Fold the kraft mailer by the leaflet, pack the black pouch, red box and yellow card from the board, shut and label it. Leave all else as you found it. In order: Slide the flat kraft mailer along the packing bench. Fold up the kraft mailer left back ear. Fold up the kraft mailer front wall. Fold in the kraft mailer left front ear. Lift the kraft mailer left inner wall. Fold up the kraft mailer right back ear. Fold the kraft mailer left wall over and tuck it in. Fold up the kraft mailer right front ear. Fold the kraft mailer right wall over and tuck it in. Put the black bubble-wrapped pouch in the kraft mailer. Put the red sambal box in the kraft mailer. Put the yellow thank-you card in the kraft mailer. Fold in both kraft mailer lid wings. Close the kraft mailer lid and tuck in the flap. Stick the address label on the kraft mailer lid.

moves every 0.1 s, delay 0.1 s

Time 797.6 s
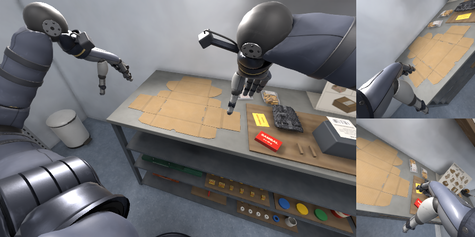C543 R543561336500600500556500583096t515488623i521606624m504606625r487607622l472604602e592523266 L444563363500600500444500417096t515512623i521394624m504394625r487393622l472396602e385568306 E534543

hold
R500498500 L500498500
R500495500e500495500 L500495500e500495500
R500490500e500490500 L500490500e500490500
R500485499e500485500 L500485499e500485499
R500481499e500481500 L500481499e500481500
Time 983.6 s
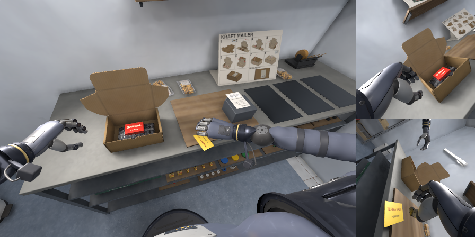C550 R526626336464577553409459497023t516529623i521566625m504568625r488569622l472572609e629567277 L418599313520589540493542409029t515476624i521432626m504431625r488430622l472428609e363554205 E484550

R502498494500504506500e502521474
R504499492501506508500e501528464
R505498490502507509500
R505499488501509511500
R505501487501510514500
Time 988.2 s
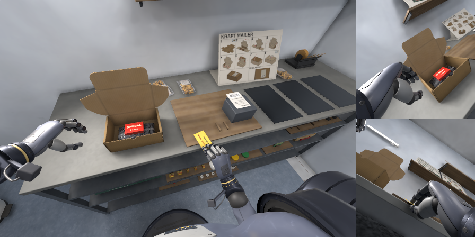C550 R529641325459531586487405528000t515536624i521552625m504552625r487550622l472550609e564620206 L418598313520589540494542409029t515476624i521432626m504431625r488430622l472428609e363554205 E484550

R500501500t501512496
Rr501496498
Ri499495498m500494497
hold
R500499500
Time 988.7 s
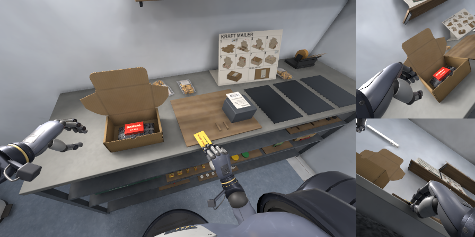C550 R529641325460531586487405528000t515539624i521552624m504552626r487550622l472549609e564620206 L418598313520589540494542409029t515476624i521432626m504431625r488430622l472428609e363554205 E484550

R500487499
R500473499499499500500
R498464503498496499500e509493494
R495460509496493497500r501500500e520497503
R492459516493490495500
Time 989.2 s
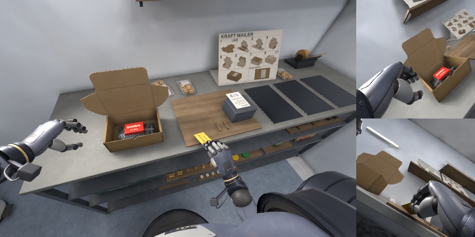C550 R529631325457533584485405529000t515540623i521552624m504550625r488547621l472549609e566618204 L418598313520589540493542409029t515476624i521432626m504431625r488430622l472428609e363554205 E484550

R489459520491488495500e571497540
R485463518492488495500e572493553
R480469515493489495500
R470475509494492496500
R459483502496494497500
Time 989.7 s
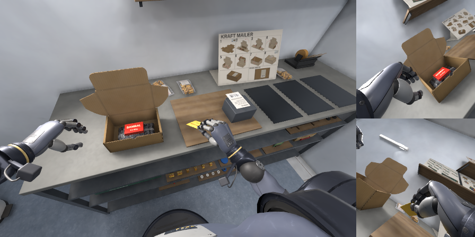C550 R519609334445550567468413538000t516540623i521552624m504550625r488548621l472549609e606612236 L418598313520589540493542409029t515476624i521432626m504431625r488430622l472428609e362554205 E484550

R452489497497496498500
R449492496498497498500
R449494495498498497500
R448495495497499497500e465520546
R447498495497503498500e447530529
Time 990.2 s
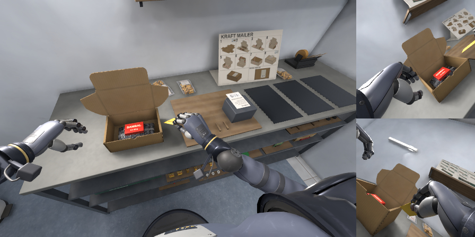C550 R495605332443555561463417540000t516540623i521552624m504550625r488548621l472549609e604615262 L418598313520589540494542409029t515476624i521432626m504431625r488430622l472428609e362554205 E484550

R446502494497508498500e430537510
R445504493497513498500e417536493
R446505494497516497500
R447505494497517497500e417515490
R447506494497517498500e422505493
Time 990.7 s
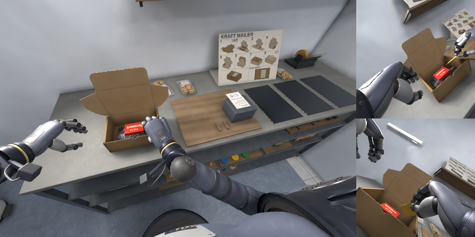C550 R466606330458561567468421552000t516540623i521552624m504550625r488548621l472549609e565632266 L418598313520589540494542409029t515476624i521432626m504431625r488430622l472428609e363554205 E484550

R460504496498513499500t500510497i500494498r499501500e442499497
R482501498499506500500e474498500
R497500499e495499501
hold
hold
